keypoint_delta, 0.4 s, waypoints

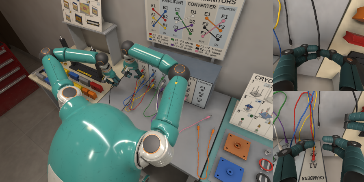R -91 696 750, -1 99 13, -90 -6 42, 18, tips 0 -18 130, 12 17 131, -12 17 130. L -232 774 778, 7 99 11, -92 2 38, 4, tips 0 11 129, 12 -9 130, -12 -10 131. Base. Camera 868, -7 74 67, 100 10 0

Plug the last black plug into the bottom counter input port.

R462556522506500500506501500t500499501i500500500m500500500 L468487499501499499493500503t500491494i500508496m500509495 B500500500
